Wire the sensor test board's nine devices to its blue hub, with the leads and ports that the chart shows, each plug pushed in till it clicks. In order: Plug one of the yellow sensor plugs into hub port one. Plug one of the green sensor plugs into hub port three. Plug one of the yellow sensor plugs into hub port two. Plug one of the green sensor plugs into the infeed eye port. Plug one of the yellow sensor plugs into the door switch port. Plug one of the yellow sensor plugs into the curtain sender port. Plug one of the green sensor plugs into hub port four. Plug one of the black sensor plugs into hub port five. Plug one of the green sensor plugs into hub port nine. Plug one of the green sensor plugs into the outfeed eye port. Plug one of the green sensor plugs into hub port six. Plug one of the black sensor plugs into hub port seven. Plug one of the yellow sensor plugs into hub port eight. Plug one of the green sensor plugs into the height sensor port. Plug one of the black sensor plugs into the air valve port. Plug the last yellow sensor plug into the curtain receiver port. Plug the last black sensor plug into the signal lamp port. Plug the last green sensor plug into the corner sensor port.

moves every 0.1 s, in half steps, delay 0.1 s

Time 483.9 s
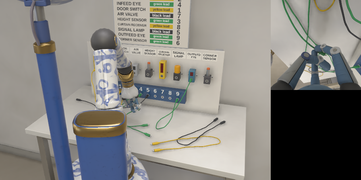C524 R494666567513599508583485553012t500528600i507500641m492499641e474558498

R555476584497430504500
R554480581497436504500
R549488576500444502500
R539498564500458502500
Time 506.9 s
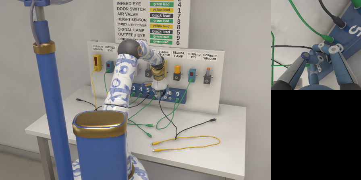C524 R533667603510595528534470589016t500528602i508494639m492494639e495573519

hold
R498498498
R496498489
R496498489
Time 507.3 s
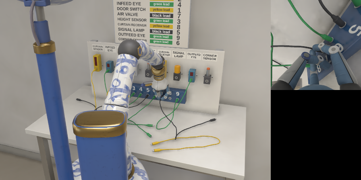C524 R533667603510595528534470589015t500528601i508495640m492495640e495573518

hold
hold
hold
Rt500500501i507504502m493504502
Ri507504499m493504499
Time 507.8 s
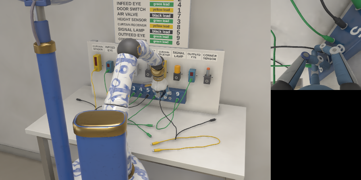C524 R533667602510595529534470589013t500528602i508499641m492500641e495572517

Rt500500498
Ri509506501m491506501
Ri506506505m494506505
Ri502505504m498505504
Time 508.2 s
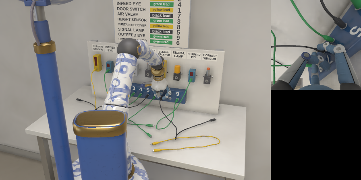C524 R533667602510595529534469589025t500528600i516505641m484505641e495572517

Ri499503503m501503503
Rt500500501i499501502m502501502
hold
Rt500500502i500501501
Rt500500502
hold
R500498498
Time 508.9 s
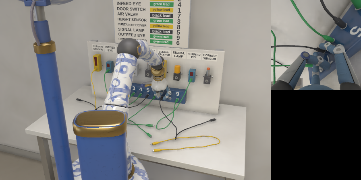C524 R533667602510595529534469589029t500528602i517510647m483509647e495572517

R499494494
R496488489500498500500
R494482477500494500500
R493478462500486500500
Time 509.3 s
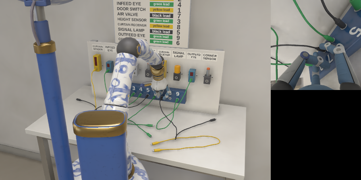C524 R532665600510595529533469589029t500528602i517510647m483509647e495570516

R490482445498472500500
R491488431496456501500
R491500417496442501500
R493508407494432501500
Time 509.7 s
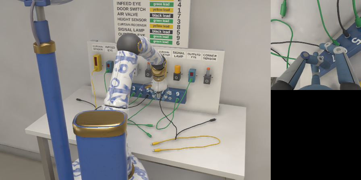C524 R530662588504595530511470595029t500528602i517510647m483509647e496564507

R493512405494426501500
R495514406494424501500
R496518402494424501500
R494520401494424501500
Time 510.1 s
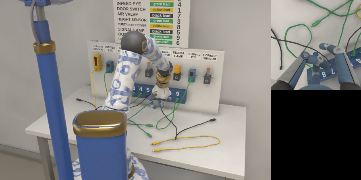C524 R529665568490596525461474588028t500528602i517510647m483509647e500559495

R495520399494424499500
R495520397494424499500
R495520395496424497500
R496520393496424497500
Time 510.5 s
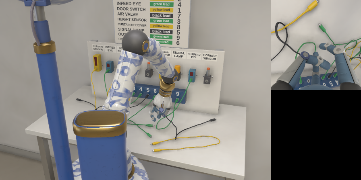C524 R527669547481597514420477556029t500528602i517510647m483509647e502557487

R494520389497424495500
R494520389497426495500
R495518399496434497500
R496516412496444497500
